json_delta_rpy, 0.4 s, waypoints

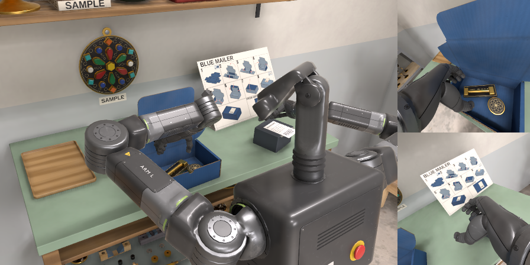R 535 -327 968, 61 56 -57, 67 -74 -1, 59, tips 15 10 124, 21 84 125, 4 84 125, -13 84 121, -28 86 109. L 534 42 939, 21 -20 -96, -72 -70 -1, 67, tips 15 -6 124, 21 -88 125, 4 -87 125, -12 -87 121, -28 -90 108. Base. Camera -316 526 1569, 72 -48 -51, -54 -84 4

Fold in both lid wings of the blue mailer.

{"right": {"position": {"x": 20.1, "y": 60.4, "z": 0.4}, "rotation": {"roll": -0.3, "pitch": 0.0, "yaw": -0.1}, "thumb": {"thumb_x": 0.1, "thumb_y": -0.3, "thumb_z": 0.0}, "index": {"index_x": 0.0, "index_y": -0.3, "index_z": 0.0}, "ring": {"ring_x": 0.0, "ring_y": 0.2, "ring_z": 0.0}, "little": {"little_x": 0.1, "little_y": 0.0, "little_z": 0.0}}, "left": {"position": {"x": 13.0, "y": 97.5, "z": 11.9}, "rotation": {"roll": -11.4, "pitch": -10.9, "yaw": 2.9}, "grip": 0.53, "thumb": {"thumb_x": 0.5, "thumb_y": -10.1, "thumb_z": -0.4}, "index": {"index_x": 0.0, "index_y": 3.8, "index_z": 0.0}, "middle": {"middle_x": 0.0, "middle_y": 3.3, "middle_z": 0.0}, "ring": {"ring_x": -1.0, "ring_y": 2.3, "ring_z": 0.0}, "little": {"little_x": 0.0, "little_y": 2.3, "little_z": 0.3}}, "base": {"forward": -0.1, "left": -0.3, "turn_left": 0.0}}
